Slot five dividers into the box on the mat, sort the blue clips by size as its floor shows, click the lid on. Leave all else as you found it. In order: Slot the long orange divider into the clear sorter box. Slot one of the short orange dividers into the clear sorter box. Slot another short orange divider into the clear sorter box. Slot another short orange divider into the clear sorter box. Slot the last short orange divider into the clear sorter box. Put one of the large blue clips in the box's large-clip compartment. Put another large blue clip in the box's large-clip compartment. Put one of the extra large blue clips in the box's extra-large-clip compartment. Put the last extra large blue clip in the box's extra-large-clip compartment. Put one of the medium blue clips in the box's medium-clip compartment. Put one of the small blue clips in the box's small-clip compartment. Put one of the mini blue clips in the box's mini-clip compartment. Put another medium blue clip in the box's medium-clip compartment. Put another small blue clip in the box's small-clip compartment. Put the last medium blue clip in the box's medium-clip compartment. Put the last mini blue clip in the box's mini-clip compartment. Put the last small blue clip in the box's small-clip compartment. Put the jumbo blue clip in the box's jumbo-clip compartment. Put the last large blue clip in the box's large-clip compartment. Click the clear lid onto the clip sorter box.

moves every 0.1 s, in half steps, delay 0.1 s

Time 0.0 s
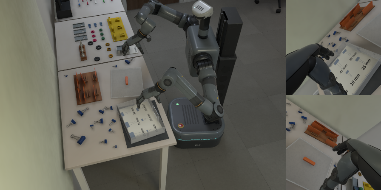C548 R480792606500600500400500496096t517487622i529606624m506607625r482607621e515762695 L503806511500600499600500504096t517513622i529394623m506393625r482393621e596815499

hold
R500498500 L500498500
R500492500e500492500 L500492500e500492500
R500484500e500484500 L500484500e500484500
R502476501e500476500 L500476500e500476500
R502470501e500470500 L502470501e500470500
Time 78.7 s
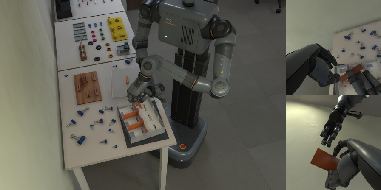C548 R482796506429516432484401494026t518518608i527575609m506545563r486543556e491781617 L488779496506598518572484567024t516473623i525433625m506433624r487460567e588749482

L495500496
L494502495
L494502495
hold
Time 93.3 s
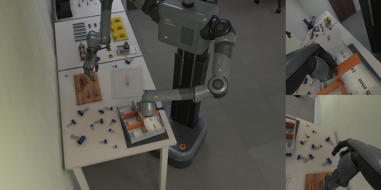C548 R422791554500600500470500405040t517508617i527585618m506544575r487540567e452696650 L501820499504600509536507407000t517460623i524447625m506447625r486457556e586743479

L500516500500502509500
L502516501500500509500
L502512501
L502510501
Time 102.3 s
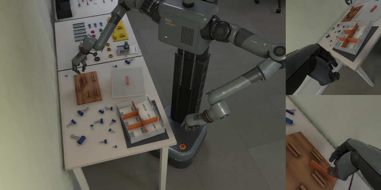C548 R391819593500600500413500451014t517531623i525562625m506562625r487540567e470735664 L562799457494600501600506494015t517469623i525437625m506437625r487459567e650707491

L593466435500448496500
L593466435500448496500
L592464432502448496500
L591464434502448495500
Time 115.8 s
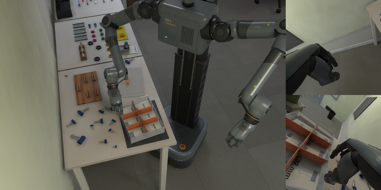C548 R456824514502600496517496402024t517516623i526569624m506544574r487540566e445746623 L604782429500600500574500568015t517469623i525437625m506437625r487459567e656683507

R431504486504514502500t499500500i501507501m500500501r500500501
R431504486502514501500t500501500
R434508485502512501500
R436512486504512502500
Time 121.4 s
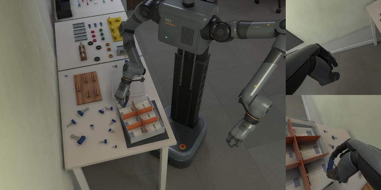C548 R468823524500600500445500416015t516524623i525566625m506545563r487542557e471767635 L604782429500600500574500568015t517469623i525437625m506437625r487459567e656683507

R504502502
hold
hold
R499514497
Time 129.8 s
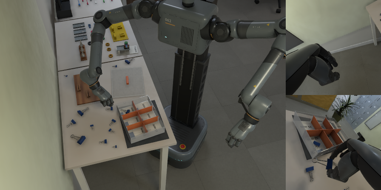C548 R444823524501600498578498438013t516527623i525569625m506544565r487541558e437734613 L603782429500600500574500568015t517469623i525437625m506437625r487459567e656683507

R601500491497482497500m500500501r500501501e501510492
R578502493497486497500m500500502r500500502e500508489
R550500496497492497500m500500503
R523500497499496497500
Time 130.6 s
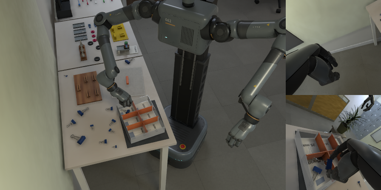C548 R468823522505600496587493451015t517525623i525569625m506545567r487542560e438736612 L604782429500600500573500568015t517469623i525437625m506437625r487459567e656683507

hold
R502520501
R503542499
R503558499
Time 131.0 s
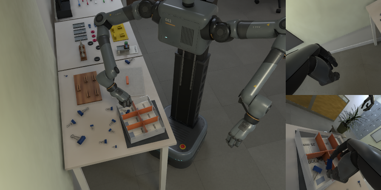C548 R469826522505600496587493451015t516525623i526569625m506545567r487542560e439739611 L604782429500600500574500568015t517469623i525437625m506437625r487459567e656683507

R501562498
R500552500
R499536502t501506499i500494499
R501518503m500500499r500500499
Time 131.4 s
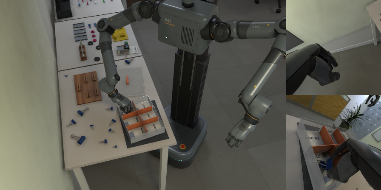C548 R469837522506600496587493450015t516525623i526569625m506545567r487542560e441745608 L603782428500600500574500568015t517469623i525437625m506437625r487459567e656683507

R502506501
Rt501507499i499494499r500500498
R500502500t501508499i499493499m500500498r500501498
Rt501506499i499494499
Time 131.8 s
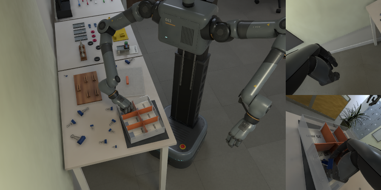C548 R469839522505600496587493450014t516526623i525568625m506545566r487542559e442746608 L604782429500600500574500568015t517469623i525437625m506437625r487459567e656683507

Rt501502500i500498500m500500499r500500501
Rt500499500i500501500m500500501
Rt500498500i500502500
Rt500498500i500502500
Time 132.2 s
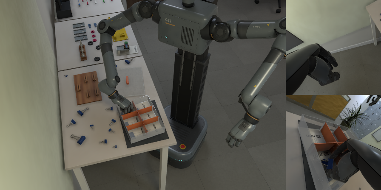C548 R469839522505600496587493450015t516525623i526569625m506545565r487542559e442746608 L604782429500600500574500568015t517469623i525437625m506437625r487459567e656683507

Rt500498500i500502500
hold
hold
hold
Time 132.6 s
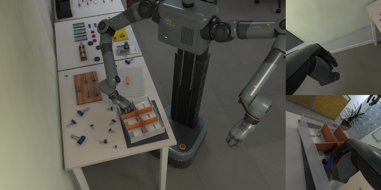C548 R469839522505600496587493451018t516523623i526571625m506545566r487542559e442746608 L604782429500600500574500568015t517469623i525437625m506437625r487459567e656683507

hold
R500498500
R500486500
R498470499t501499500m500499503r500499502
R496450500t501498500m500499505r500499505
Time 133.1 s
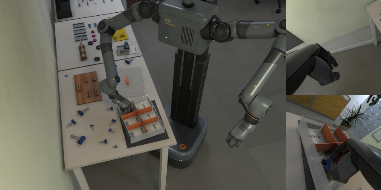C548 R469837522505600496587493451019t516523623i526571625m506545566r487542559e441744609 L604782428500600500573500568015t517469623i525437625m506437625r487459567e656683507

R491440500500502500500i500501500m500499507r500499505e483458514
R462444501497508503500r500499505
R430460504493512506500m500500504
R405478505490516508500
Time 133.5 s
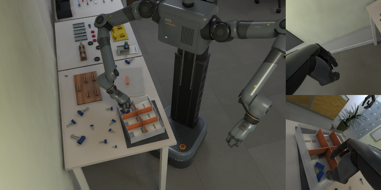C548 R463825522503600494585494447020t516521623i526572625m506543573r487540565e438736613 L604782428500600500573500568015t517469623i525437625m506437625r487459567e656683507

R390492505487520509500r500500501
R382498504487522509500
R382500504486522511500
R382500504488520512500
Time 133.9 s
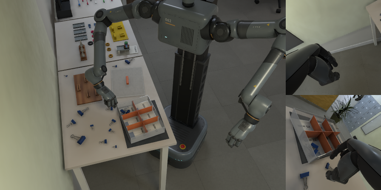C548 R442823522496599486578494437020t516521623i526572625m506543575r487540566e438734617 L603782429500600500574500568015t517469623i525437625m506437625r487459567e656683507

R383502506490520513500e500500500
R384502504490522513500
R385504503489522515500
R397510504490518513500
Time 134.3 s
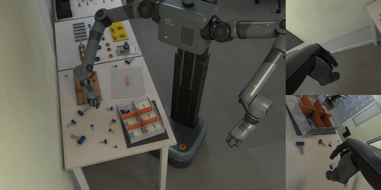C548 R413823522483596478566494425020t516521623i526572625m506543575r487540566e438735617 L604782429500600500574500568015t517469623i525437625m506437625r487459567e656683507

R412516504492516512500
R436520502496512509500
R458518501497508507500
R480510500498504504500
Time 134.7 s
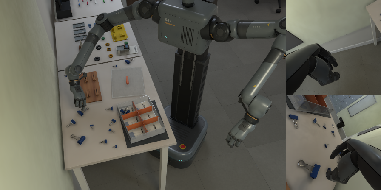C548 R396827522474593475558495419020t516521623i526572625m506543575r487540566e440741613 L603782429500600500574500568015t517469623i525437625m506437625r487459567e656683507

hold
hold
hold
R501512503t500497501i500502500
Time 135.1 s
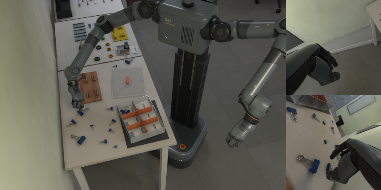C548 R394828522473593475557495418020t516521623i526572625m506543575r487540566e440741612 L604782429500600500573500568015t517469623i525437625m506437625r487459567e656683507

R501524503t501491501i501508500
R504530502
R504530502t500494500e504512486
R504534502
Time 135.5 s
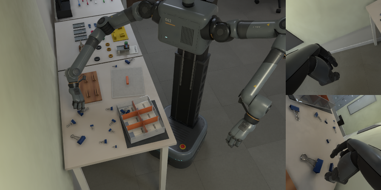C548 R394832523473593475557495418030t517515624i526578625m506543575r487540566e441744611 L604782429500600500574500568015t517469623i525437625m506437625r487459567e656683507

R502534501
R502534501
R502530501
R502526501
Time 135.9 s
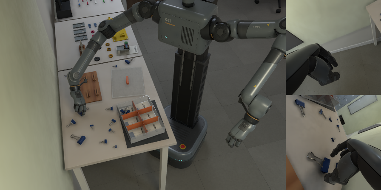C548 R395840523473593475557495418033t517512624i527580625m506543575r487540566e443748606 L604782429500600500574500568015t517469623i525437625m506437625r487459567e656683507

R500518500
R499512502
hold
hold
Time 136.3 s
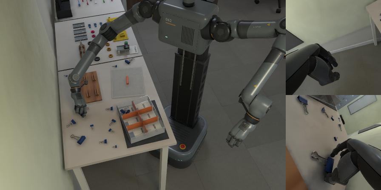C548 R395842523473593474557494418033t516512624i527580625m506543575r487540566e444750604 L604782429500600500574500568015t517469623i525437625m506437625r487459567e656683507

Rt501505500i500497500
Rt500507500i499495500
hold
Rt501505500
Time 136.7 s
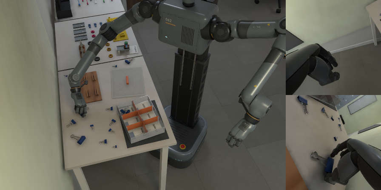C548 R395842523473593474557494418029t516516624i526579625m506543575r487540566e444750604 L604782429500600500574500568015t517469623i525437625m506437625r487459567e656683507

Rt501504500i500495500
Rt501504500
Rt501504500
Rt500505500i499495500
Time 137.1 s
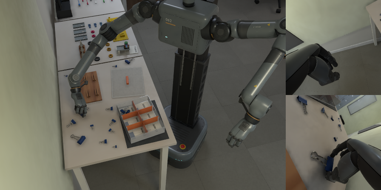C548 R395842522473593474557494418025t516520624i526578625m506543575r487540566e444750604 L604782429500600500573500568015t517469623i525437625m506437625r487459567e656683507

Rt500505500
Rt500505500
Rt501501500i500499500
Rt501504499i500495499m500500499r500500499
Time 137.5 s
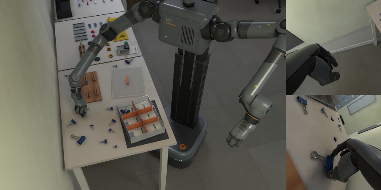C548 R395842522473593474557493418021t516523624i526577625m506543575r487540566e444750604 L604782429500600500573500568015t517469623i525437625m506437625r487459567e656683507

Rt501507498i499490498m500500497r500500497
Rt501509498i499488498
R498510505m500500497r500500497
R496500505m500500497r500500497
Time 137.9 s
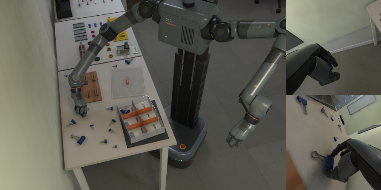C548 R395842522473593474557493418018t516526623i526577625m506544572r487540564e444750604 L604782429500600500573500568015t517469623i525437625m506437625r487459567e656683507

R496488505m500500497r500500497
R497470501t501508498i499489498m500500497r500500497
R500452500t501505499i499493499m500500497r500500497
R502440501t501503500i500496500m500500497r500501498e481458533
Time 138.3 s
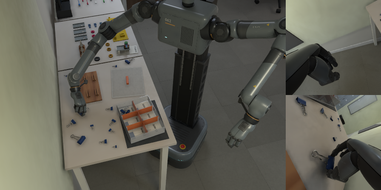C548 R395838523473593475557495418017t516525623i526575624m506544568r487540560e442746609 L603782428500600500574500568015t517469623i525437625m506437625r487459567e656683507

R507434499500504500500m500501498
R526436490500512500500m500501500r500501500
R549446485503520499500r500501501
R555466485501522498500e482434520
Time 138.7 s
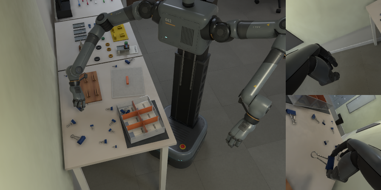C548 R399825522471593477552496415019t516524624i526575625m506544566r487541559e438734618 L603782429500600500574500568015t517469623i525437625m506437625r487459567e656683507

R547486488501520498500t501505499e487450505
R542498490501518498500t501504499e497480507
R543498487499516497500
R547498488499516497500t501505499i500495499
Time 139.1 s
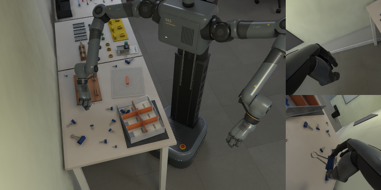C548 R409822520469594483539497408019t516524624i526575625m506545567r487542560e437728620 L604782428500600500573500568015t517469623i525437625m506437625r487459567e656683507

R560498483499522497500t501504499i500496499e539580540
R576500482502532496500t501505499i500495499e562612543
R583500483501540498500t501506499i499494499r500500499e572616530
R593498479501544498500t501507499i499493499m500500498r500500498e581614510
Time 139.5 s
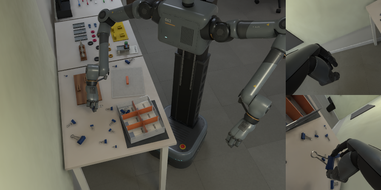C548 R423821517469595490521496402019t516525623i526575625m506545567r487542560e448748627 L603782429500600500574500568015t517469623i525437625m506437625r487459567e656683507

R605500473501548498500t501508498i499492499r500501498e589610492
R608498470501548498500t501509498i499491499m500500497r500501498e591600473
R611498469499548497500e591588460
R612500472500548496500
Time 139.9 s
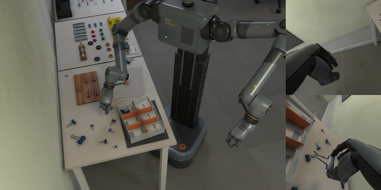C548 R446821512470595501486497401018t516525623i526575625m506545564r486543557e467769623 L603782429500600500574500568015t517469623i525437625m506437625r487459567e656683507

R609500473500546496500t502509498
R599506475499542497500
R585510477501534498500
R562512484501524498500
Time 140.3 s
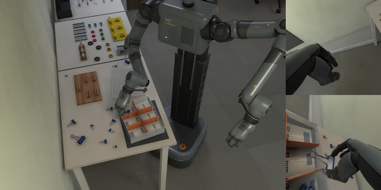C548 R466822507475596509457497410018t516526623i526575625m506545564r486543557e481779615 L604782429500600500574500568015t517469623i525437625m506437625r487459567e656683507

R537512491500516500500
R517508497500508500500
Rt502505499i500493499
Rt502502500i500496499m500500501
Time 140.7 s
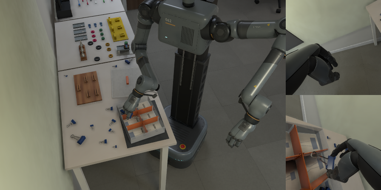C548 R476824505477596513445498417018t516526623i526575625m506545564r486543557e489782609 L604782428500600500574500568015t517469623i525437625m506437625r487459567e656683507

Rm500500502r500499502
R500504500t501503500m500500503
R499514502i500497500r500499502
R499528502498498499500
